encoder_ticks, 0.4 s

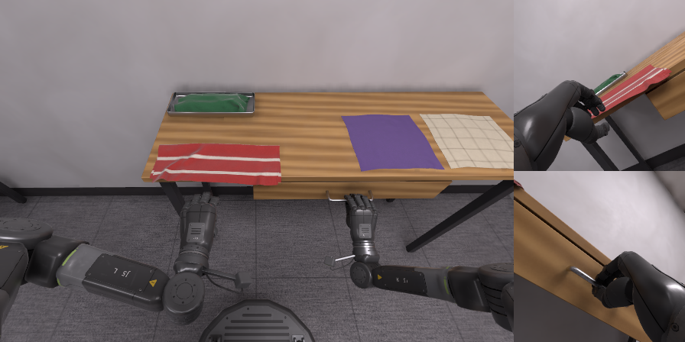R joints 35 44 -101 73 -80 -89 150, 468 -293 739, 95 -1 -31, 32 1 95, 0, tips 15 43 123, 20 52 124, 5 49 124, -12 54 122, -28 56 110. L joints 51 39 -112 131 -45 -101 102, 367 109 854, 68 -1 -73, -73 0 -68, 21, tips 15 -29 124, 21 -65 125, 4 -64 125, -13 -65 121, -27 -67 109. Torso joints 294. Base. Head 0 50. Camera 90 -1 1378, 61 0 -79, 0 -100 0
2442,2544,894,2882,1139,1034,3755,0,15,43,123,20,52,124,5,49,124,-12,54,122,-28,56,110,2626,2494,775,3540,1537,895,3210,21,15,-29,124,21,-65,125,4,-64,125,-13,-65,121,-27,-67,109,294,0,0,2048,2048,2616

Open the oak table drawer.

2427,2557,892,2908,1130,1015,3753,0,20,77,102,20,34,115,5,41,119,-12,49,119,-26,50,108,2625,2494,774,3541,1536,893,3210,20,15,-28,124,21,-64,125,4,-64,125,-13,-65,121,-27,-67,109,294,0,0,2048,2049,2616
